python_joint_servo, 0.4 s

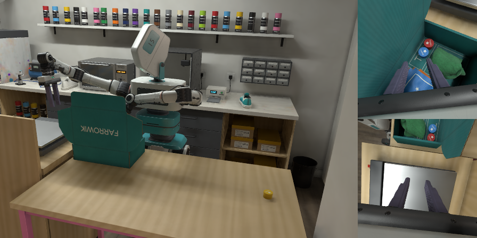R joints 136 68 -112 72 -71 115 -84, 415 -487 282, 0 14 -99, 100 2 0, 40. L joints 106 5 -100 105 -108 55 59, 430 -165 127, 38 -46 -80, -78 -63 0, 48. Torso joints 328. Base. Camera 1747 619 747, -91 -25 -32, -28 96 4
right.servo_j([2.381, 1.185, -1.947, 1.264, -1.247, 2.013, -1.467])
right.gripper.move(0.040)
left.servo_j([1.851, 0.084, -1.753, 1.828, -1.888, 0.957, 1.036])
left.gripper.move(0.048)
torso.move(0.328)
base.move(0.000, 0.000, 0.000)

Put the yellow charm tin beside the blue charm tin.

right.servo_j([2.382, 1.185, -1.947, 1.267, -1.247, 2.013, -1.464])
left.servo_j([1.859, 0.115, -1.749, 1.862, -1.884, 0.965, 1.041])
